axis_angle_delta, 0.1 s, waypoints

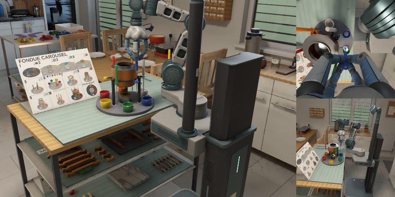R 349 114 305, 0 0 -100, -71 71 0, 7, tips 0 -13 156, 13 0 156, 0 13 156, -13 0 156. Base. Camera -762 990 673, 70 -60 -39, -65 -76 1

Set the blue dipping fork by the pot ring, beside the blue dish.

position: 0.1 0.0 -4.0; rotation: 0.24 -0.14 -0.96 0.6; gripper: 0.0; thumb: 0.0 1.5 -0.9; index: -2.6 0.0 -1.8; middle: 0.0 -2.5 -1.6; ring: 2.5 0.0 -1.6
base: 0.0 0.0 -0.1
